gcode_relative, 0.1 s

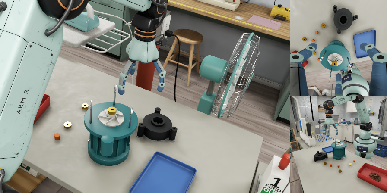R 459 -239 254, 0 0 -100, -94 -34 0, 122, tips 0 -69 147, 60 34 147, -59 34 147. Base. Camera -286 -227 733, 82 -4 -58, 4 -99 13

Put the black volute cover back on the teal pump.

G91 G1 X14.4 Y-18.4 Z-3.0 A0.1 B0.2 C4.0 S124.3
